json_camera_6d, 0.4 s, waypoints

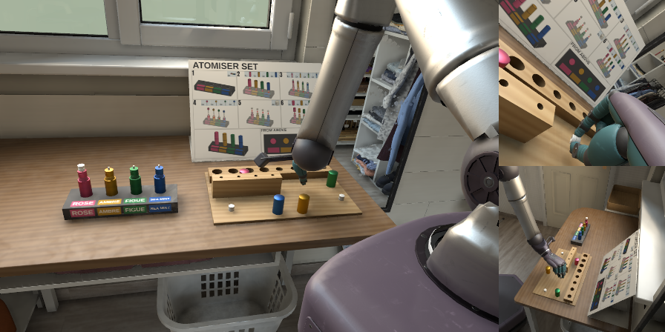R 136 28 876, 16 67 73, 0 -74 68, 1, tips 15 35 124, 16 57 126, 7 45 63, -10 42 57, -22 41 52. Camera 479, 7 -88 -47
{"arm": {"position": [0.136, 0.028, 0.876], "rotation": [-0.987, 0.109, 0.115, -0.002, -0.736, 0.677], "gripper": 0.001, "thumb": [0.015, 0.035, 0.124], "index": [0.016, 0.057, 0.126], "middle": [0.007, 0.045, 0.063], "ring": [-0.010, 0.042, 0.057], "little": [-0.022, 0.041, 0.052]}}

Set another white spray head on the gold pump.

{"arm": {"position": [0.144, 0.026, 0.880], "rotation": [-0.839, 0.540, -0.059, -0.478, -0.683, 0.552], "gripper": 0.000, "thumb": [0.016, 0.044, 0.121], "index": [0.018, 0.049, 0.123], "middle": [0.007, 0.045, 0.063], "ring": [-0.011, 0.042, 0.057], "little": [-0.021, 0.040, 0.052]}}
